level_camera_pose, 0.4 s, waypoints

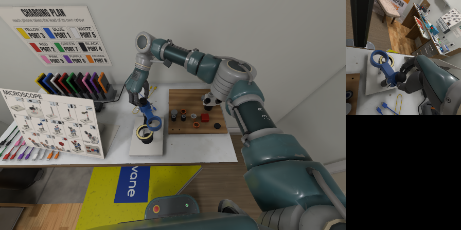R -137 433 389, 0 100 0, -55 0 -83, 31, tips 14 24 125, 24 70 126, 6 69 126, -10 40 66, -22 39 60. Base. Head -6 55. Camera 639, 0 81 58, 100 0 0
R466608347500600500445500417031t500500500i500500500m500500500r500500500l500500500 B500500500 E500500

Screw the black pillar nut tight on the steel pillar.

R466608348500600500405500469010t502519495i499491498m500492497r500500497l501500497
